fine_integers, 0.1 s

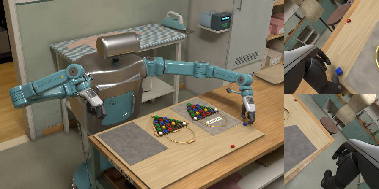R 450 -288 1026, 0 0 -100, 98 20 0, 21, tips 17 21 107, 17 72 108, 6 44 74. L 678 477 853, 1 0 -100, -94 35 0, 22, tips 17 -21 107, 17 -72 108, 7 -44 74. Base. Camera 1648 -902 1842, -72 52 -46, 58 82 1
44968,-28805,102630,-19928,-24280,-47,2121,1680,2145,10664,1688,7182,10772,585,4352,7370,67795,47731,85259,-17836,25803,-39,2175,1663,-2114,10666,1657,-7213,10786,654,-4366,7406,0,0,0

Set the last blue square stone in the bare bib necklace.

44967,-28808,102615,-19928,-24280,-48,2129,1677,2130,10675,1685,7137,10767,586,4353,7382,67716,47438,84258,-17831,25804,-39,1685,1663,-2414,10666,1757,-6713,10786,656,-4367,7418,-1,1,-2
